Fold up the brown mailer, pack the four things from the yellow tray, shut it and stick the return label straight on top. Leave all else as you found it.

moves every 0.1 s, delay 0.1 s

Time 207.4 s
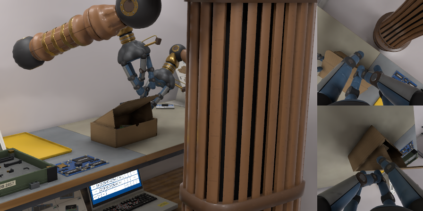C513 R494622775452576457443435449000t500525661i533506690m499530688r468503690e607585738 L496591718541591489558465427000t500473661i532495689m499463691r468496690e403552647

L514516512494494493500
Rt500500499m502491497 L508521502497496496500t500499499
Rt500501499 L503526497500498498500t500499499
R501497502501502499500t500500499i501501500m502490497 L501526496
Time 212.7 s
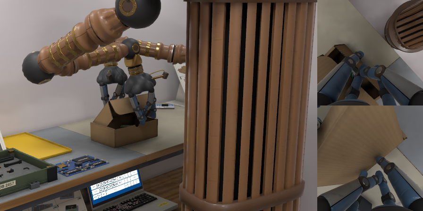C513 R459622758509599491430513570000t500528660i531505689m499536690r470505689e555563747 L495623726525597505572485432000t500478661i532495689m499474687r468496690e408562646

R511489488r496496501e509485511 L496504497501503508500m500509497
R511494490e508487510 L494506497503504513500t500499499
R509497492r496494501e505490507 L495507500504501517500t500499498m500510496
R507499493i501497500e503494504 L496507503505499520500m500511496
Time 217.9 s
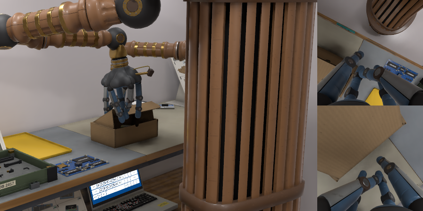C513 R455632770493596473424512563000t500527661i532506690m499536690r468504690e559556752 L482612690521598498550487414000t500476661i532495689m499464690r468496690e386531625

R506508481t500501499e509509498 L533507532497491491500m500503500e517523527
R507502491t500501499 L529507532497493493500t500497498m500501500e518516529
L528508533497494495500
Rt500501499 L526507534498494496500t500498499m500502499
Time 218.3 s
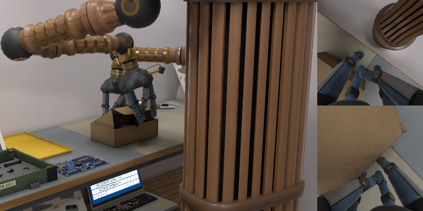C513 R456635763492596474427512568000t500527661i532505690m499535690r468504690e562561750 L498615706534594494559474424000t500473660i532495689m499464690r468496690e396544641

L521506533498495496500
L507504525499497497500m500501500
L494502517m500499500e502500504
Rt500501499 L489501511502499500500
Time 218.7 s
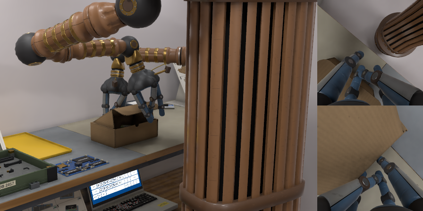C513 R456636763492596474427512568000t500527661i532505690m499535690r468504690e562561750 L502617717538592493562469428000t500472660i532495689m499464690r468496690e402547648

L490501508502499501500m500501500
L491503508502499502500m500499501
Rt500504496 L492504508502500502500m500500501
R501499499r500499500 L492505509502500502500m500503499
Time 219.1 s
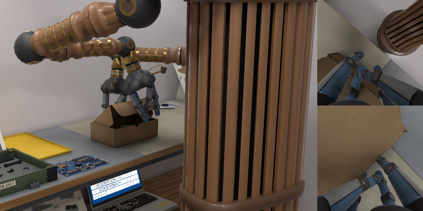C513 R456635763492596474427512568000t500527661i532505690m499535690r468504690e562561750 L498619721537593496563472428000t500472660i532495689m499463691r468496690e401546648

Rt500504496 L491505510502499502500
L490505510503499502500
Rr500498500 L490506511503499502500
L489506511503499503500e501497503
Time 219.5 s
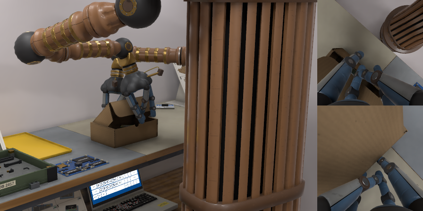C513 R456635763492596474427512568000t500528660i532506690m499536690r468505690e562561750 L493622726534594499564476427000t500473660i532495689m499466689r468496690e401546648

Rm500498499 L490505510503499503500t500499498e500496503
Rr501496499 L494503506
Ri500498500m500499500
Rt500503497i500497500m500501500r500495500 Lm500501499
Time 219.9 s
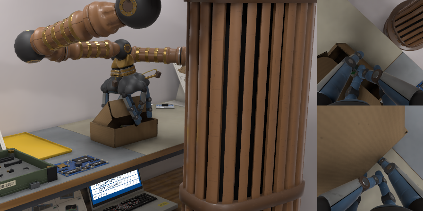C513 R456635763492596474427512568000t500528660i532507690m499535690r468506689e562561751 L490623729531595503566481427000t500473660i532495689m499467689r468496690e401545649

Rm500497500r502494500 Lt500498498
R501498498501501499500m500498500 Lt500499499m500501499
R499489498505501494500t500501500i500496500m500495499r501494500 L499500500499500501500t500499498
R497480496508500489500t500501500m500497499r500493500 L499501500500500502500t500500499
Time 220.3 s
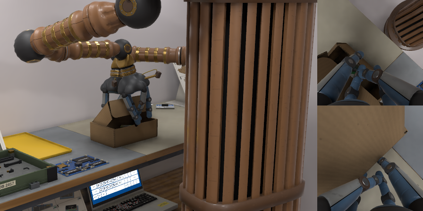C513 R456635764493597476428512569000t500529659i532507690m499537691r468506689e562561751 L490623729530595503566481427000t500473660i532495689m499468688r468496690e401545649

R498476493509500489500t500500499i500497500r500493500 L499501499500500503500t500499498m499499500
R502478491508500491500t500500499 L499501499500499503500t500499499m500498501
R509480488505500493500t500501499m500498500 L500500499500499503500t500498498m499498501
R513482485503500495500i501499500r501492500 L500501499500500503500t500499500
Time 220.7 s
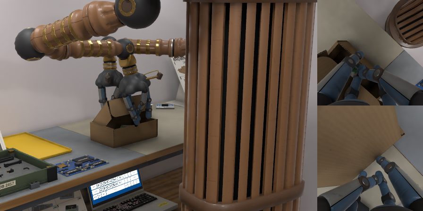C513 R457625761507599489430513570000t500528660i532504689m499536690r468504689e555553752 L489623729524597505568487428000t500474659i532495689m499467689r468496690e402543651

R514484485i500501500e506493505 L500501499500500504500t500499499m499500500
R513485486i500502500r500493500e508497504 L500501499500499505500t500499499
R512488487m500496499r499492500e507501502 L500502500501499508500
R512493488e506501502 L500504500503498513500t500498498
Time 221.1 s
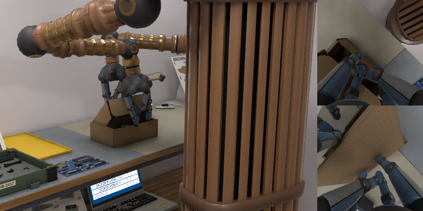C513 R461619756509599491430513570000t500529660i532507689m499537691r469505689e559551754 L489624729518598506569492428000t500474660i532495689m499467689r468496690e402541653

R510496490m500497499 L501504500504498517500t500499499m500501500
R508499492i501497500r500491501 L502504498504499518500t500498498
R507500493m500498500 L502504497506499517500t500499499
R507501493r499494501 L502504498507500514500t500499498m500499499e516493520
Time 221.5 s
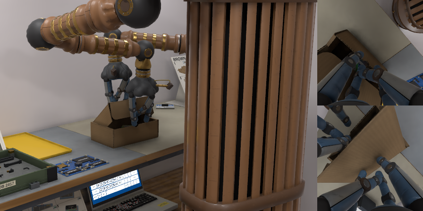C513 R465617753509599490430513570000t500529660i532506689m499537690r470502690e563552755 L488627729490599513570516430000t500474660i532495689m499468689r468496690e410536665

Ri500499500m500498500r500494500 L501502498505500508500t500500499e510495512
R503501496i499499500m500496499r503494499 L500500499502500503500t500499498
Rr503495499 Lt500499500m500495501
Rr500495499 Lt500499499m500496501
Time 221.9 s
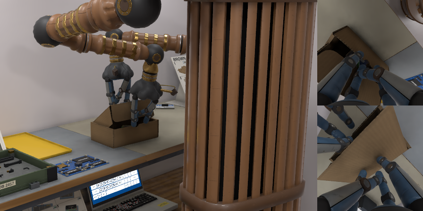C513 R466617752509599490430513570000t500529660i532506689m499537690r471502689e564552755 L488628729483597518568525431000t500474659i532495689m499470688r468496690e412534668

Ri500498500m500498499r498495500 Lt500499500
Rm500498500r496495500 Lt500499499
R502501497500501500500r496496501
R504501495500503500500i499498501m500498500r496496501 L500500497501502501500
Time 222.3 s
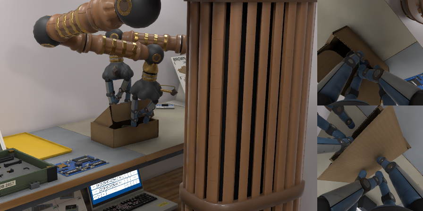C513 R466617752509599490430513570000t500529660i532506689m499537690r469502689e563552755 L488628729483597518568525431000t500474659i532495689m499469688r468496690e412534668

R507502493500504499500m500496499r497496501 L500500495503504503500t500501500
R508503492499503499500i500498500r496495501 L501501495504503504500t500499499
R508504492i502498501 L502502496505501504500t500500499m500497501
R508505492i502498501m500498499 L502502497505500504500t500499499
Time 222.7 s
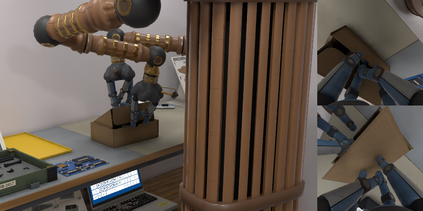C513 R468618750509599490433513573000t500529660i531505690m499537690r468505690e565554755 L488628727479595523564531430000t500474659i532495689m499469688r468496690e412534668

R508506492i501498500 L501502498505500504500t500499500
R508507491i502497500 L502501498504500504500t500498499
R508508490i501497500m500494499r497492501 L503500497t500500499m500497501e504498505
R506506492i503498501m500493499r497490501 L501499498501500501500t500500499m500498500e502497503
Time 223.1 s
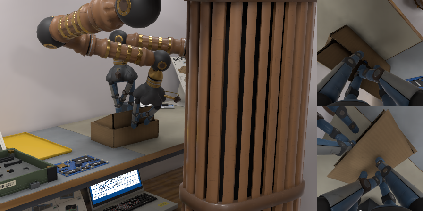C513 R470619748509599491433513573000t500529659i528505689m499536690r468507689e568556755 L490629726474592529562539432000t500474660i532495689m499470688r468496690e415535670

Ri505499501r497489501 Lt500499498m501499500
Rm500499500r497488501 Lt500499499m501500500
Rt500501499i506499501 Lt500499499
R503504496t500500499i508500501r497488500 L500499499t500500499
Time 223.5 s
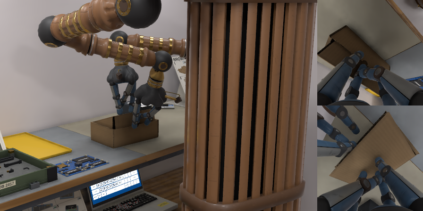C513 R471620747509599491433513573000t500529660i528504689m499536690r468506690e569557755 L490629726474592529562539432000t500475660i532495689m499472687r468496690e415534671

R506507492i507502501m500499500r496488500 L505498493499500499500t500499499m500501499
R509510487i506502501r497490500 L511496485498500498500t500500499m500502499
R510509488500500501500t500501499r498495500 L516495477496501497500t500499499m500498500e500503499
R509508489501500501500t500502498m500497499r500496500 L516494472495503496500t500500501m500495500e496500496
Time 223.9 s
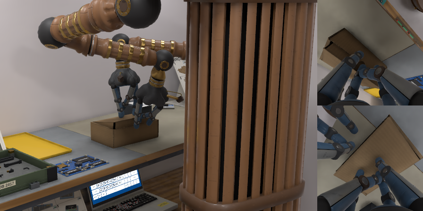C513 R474623744510599490433514573000t500528660i528505689m499537691r466495690e570559754 L493628722475593528562537431000t500476659i532495689m499471687r468496690e415535671

R507509491501501502500r500502500 L501493464494508496500t500499499m500494500e482495483
R505510493502500502500r502509500 L483492459494512496500t500503503m500499500e467486469
R503509494503500502500t500498503m500496500r502510500 L470492461494513496500t500498499m500498501e460478460
R503507495502500502500m501495500 L464491466494512497500m500500501e460476455
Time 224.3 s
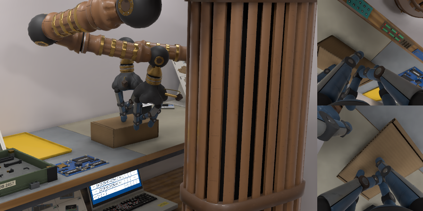C513 R476627741505600494433508574000t500528660i528505689m498537690r467501690e576563753 L489625705485596522552527419000t500476661i532495689m499466688r468496690e404530660

R502505497t500500501 L460491471494511497500t500496498e463472452
Rt500503497m501492498r501501500 L459490476494511497500m500502500e466466451
Rm502494499 L457489480494511497500t500498499m500504500
R501503499t500501498m502494498 L455489482494511498500t500499500m500501501
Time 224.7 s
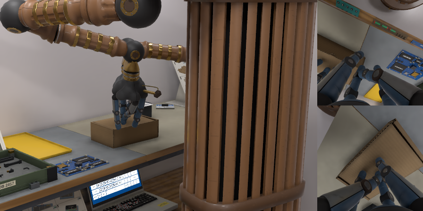C513 R476627740503600496433505574000t500528661i528505689m498536691r468503690e577564753 L472621693493598516538518409000t500473659i532495689m499467688r468496690e389517638

R501492500t500500499m502493498e495501499 L453488484496514499500e480462450
R502479503499499499500t500501498e496487507 L450488487498516499500m500504499e484459450
R505472506501494501500t500502498m501497499 L447487491499516500500m500501500e489459451
R510474509503489504500t500503497m500499499 L444486495500517500500m500501500e495462455
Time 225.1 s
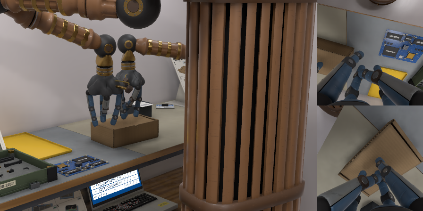C513 R476621741504600496431506572000t500526661i529505689m499533690r468503690e577562754 L452617688497599514520514403000t500473660i532495689m499466689r468496690e383504621

R517478514504483506500m500500499 L442485499500517500500m500501500
R523480520505480508500 L444485501500516500500m500502500
R530483526506479509500m500495499 L465490502500510501500t500499499
R533488528506480508500m500496499e550491503
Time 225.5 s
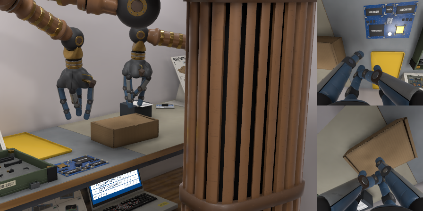C513 R484612749493600503415493552000t500528660i529505689m499535689r468503690e588556758 L428611687501599514496514401000t500473660i532495689m499464690r468496690e382488601

R522493518503488504500 Lt500498499
R508497506501496501500
L500500499t500499499
Lt500499499
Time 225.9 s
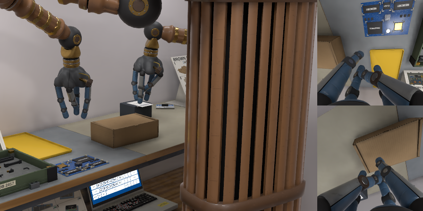C513 R491609755487599506408486538000t500528660i529505689m498533689r468503690e603554759 L427610687500599514495514401000t500472660i532495689m499464690r468496690e382487600

hold
Lt500498498
Lt500499499 B499497500
B495487500
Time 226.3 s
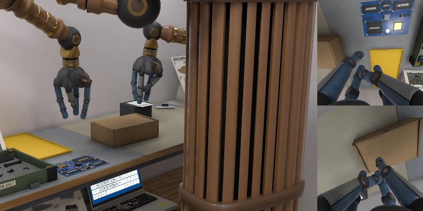C513 R490609755487599506409486538000t500528660i529505689m498533689r468503690e603554759 L427610687500599514495514401000t500472660i532495689m499464690r468496690e382487600

Lt500497497 B490473501
Rm501498500 B485461502
B481452501
Lt500497497 B479447501
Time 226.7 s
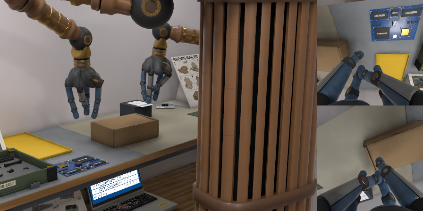C513 R503610758488599506408487538000t500528660i529505689m499534689r468503690e614554761 L440611689501599514496514401000t500472660i532495689m499464690r468496690e393487602

Rm500495499 B479446502
Rm500499499 B480450502
Lm500502499 B483458501
B488468501
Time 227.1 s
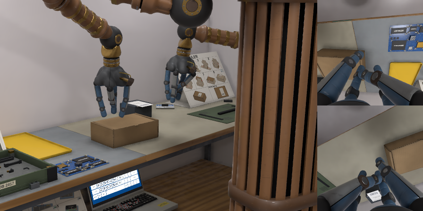C513 R528609762487599505408486537000t500528660i529505689m499534689r468503690e637554766 L465610693500599514496514401000t500472659i532495689m499464690r468496690e417487605

Rm500498500 Lm500501499 B493480500
Rm500499500 Lt500501500m500499500
Rt500496504m500498500 L498501498500500499500m500498501
Rt500502499m500496499 Lt500500499m500499500
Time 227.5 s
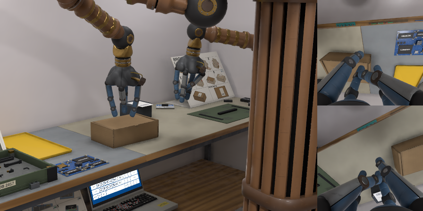C513 R535610764487599505408486537000t500527660i529505689m499534689r468503690e646554768 L472611695500599514496514401000t500472659i532495689m499462690r468496690e427487607

Lt500499500m500505499
Rt500505495 Lm500506499
Rt500500499 Lt500502503m500503500
Rt500500499 Lt500498499m500502500
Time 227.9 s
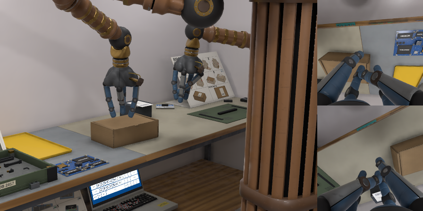C513 R534609763487599506408486537000t500528660i529505689m499534689r468503690e646554768 L472611695501599514496514401000t500472660i532495689m499464690r468496690e427487607

Rt500502499 Lt500499499
Rt500503498 Lt500498498
hold
Rt500497502i503500500m500506502r498500500
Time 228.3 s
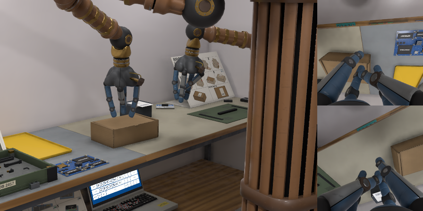C513 R534610763487599505408486537000t500528660i529505689m499533689r468503690e647554768 L472611695501599514496514401000t500471660i532495689m499463690r468496690e427487607

Rt500474518i524499503m501520503r482499502
Rt500437530i572497496m501544500r434498496 Lt500499499
Rt500403524i604495478m501554494r403497478
Rt500394502i591496470m501549491r413497470
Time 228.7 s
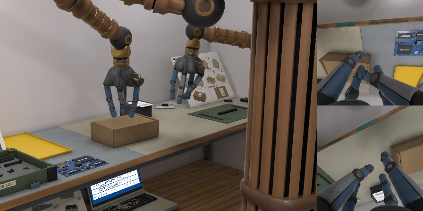C513 R534610763487599506408486537087t500466690i584502690m499572690r411502688e647554768 L472611695501599514496514401000t500471660i532495689m499463690r468496690e427487607

Rt500429491i557498472m501538489
Ri526499483m500522492 Lm500502500
Rt500487494r490500492
Ri505500496r493500494 Lm500503499
